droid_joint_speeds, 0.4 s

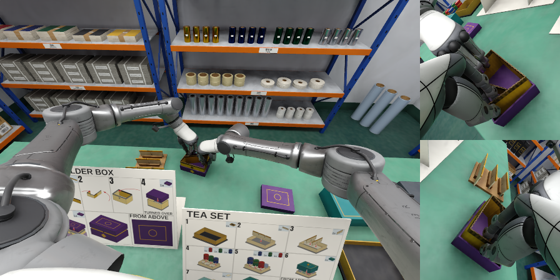R joints 70 11 -86 74 86 -34 -25, 589 205 55, 5 7 -100, -7 100 6, 0, tips 17 42 134, 26 55 135, 7 55 135, -11 46 60. L joints 52 56 -64 79 115 -65 -85, 619 304 57, 2 -1 -100, 22 98 -1, 1, tips 17 -41 134, 26 -58 136, 7 -57 135, -11 -46 60. Torso joints 810. Base. Head 19 46. Camera 133 29 709, 66 23 -72, 33 -95 0

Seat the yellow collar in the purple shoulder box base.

[0.00, 0.00, 0.00, 0.01, -0.01, 0.00, 0.01, 1.00, 0.007, -0.023, 0.008, 0.003, 0.016, 0.005, 0.000, 0.010, 0.003, 0.000, 0.000, 0.000, 0.01, 0.04, 0.03, 0.00, 0.02, -0.04, -0.01, 0.83, -0.004, 0.023, 0.001, -0.003, -0.021, 0.000, 0.000, -0.020, 0.000, 0.000, 0.007, 0.017, 0.000, 0.000, 0.000, 0.000, 0.00, 0.00]
